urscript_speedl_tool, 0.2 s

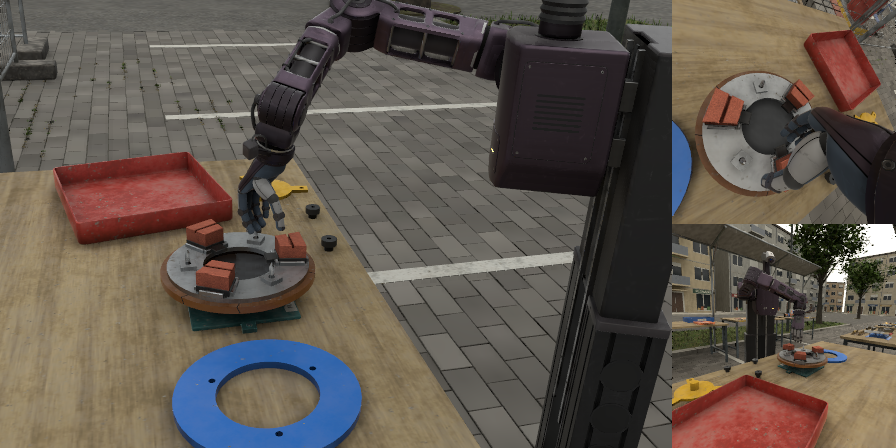R -95 500 1057, 28 93 -25, -70 38 60, 55, tips 13 6 105, 18 74 105, 4 74 105, -10 74 102, -23 76 91. Base. Camera 651, 2 42 91, 100 -4 0

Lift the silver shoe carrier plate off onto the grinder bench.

speedl(in_tool([0.103, -0.089, 0.067, 0.09, 0.04, 0.19]), a=5)
rq_move(78)
set_thumb([0.000, 0.000, 0.000])
set_index([0.000, 0.000, 0.000])
set_middle([0.000, 0.000, 0.000])
set_ring([0.000, 0.000, 0.000])
set_little([0.000, 0.000, 0.000])
set_base([0.000, 0.000, 0.00])
